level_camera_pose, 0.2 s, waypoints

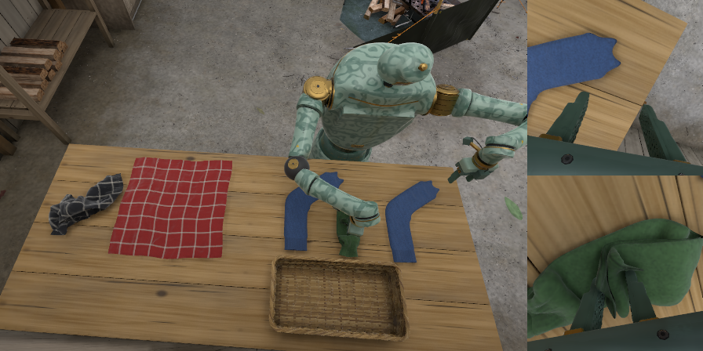R 347 1090 385, 6 98 19, 26 -20 94, 26. L 744 977 520, 0 100 -1, 100 0 10, 60. Base. Camera 1900, 1 88 48, 100 -1 0
R587773346506598519526480594026 L686744380500600499600500510060 B500500500

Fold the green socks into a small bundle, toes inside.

R586772344504599516524483596026
